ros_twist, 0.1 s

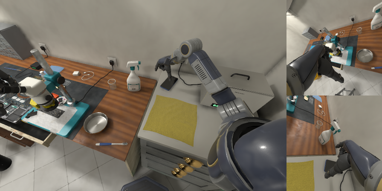R 586 -323 1047, 2 -3 -100, 95 33 1, 72, tips 15 -12 123, 15 105 124, 6 44 75, -9 40 66, -21 39 59. L 466 274 1220, 0 0 -100, -100 0 0, 72, tips 15 12 123, 15 -105 124, 6 -44 75, -10 -40 66, -21 -39 60. Base. Head -20 49. Camera 107 -27 1495, 62 -22 -76, -34 -94 0

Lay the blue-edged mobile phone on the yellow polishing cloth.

right_twist: {linear: {x: 0.090, y: -0.162, z: -0.148}, angular: {x: -0.05, y: -0.03, z: 0.46}}
right_gripper: {position: 0.072}
right_thumb: {thumb_x: 0.000, thumb_y: 0.000, thumb_z: 0.000}
right_index: {index_x: 0.000, index_y: 0.000, index_z: 0.000}
right_middle: {middle_x: 0.000, middle_y: 0.000, middle_z: 0.000}
right_ring: {ring_x: 0.000, ring_y: 0.000, ring_z: 0.000}
right_little: {little_x: 0.000, little_y: 0.000, little_z: 0.000}
left_twist: {linear: {x: 0.000, y: 0.000, z: 0.000}, angular: {x: 0.00, y: 0.00, z: 0.00}}
left_gripper: {position: 0.072}
left_thumb: {thumb_x: 0.000, thumb_y: 0.000, thumb_z: 0.000}
left_index: {index_x: 0.000, index_y: 0.000, index_z: 0.000}
left_middle: {middle_x: 0.000, middle_y: 0.000, middle_z: 0.000}
left_ring: {ring_x: 0.000, ring_y: 0.000, ring_z: 0.000}
left_little: {little_x: 0.000, little_y: 0.000, little_z: 0.000}
cmd_vel: {linear: {x: 0.000, y: 0.000}, angular: {z: 0.00}}
head: {pan: 0.00, tilt: 0.00}
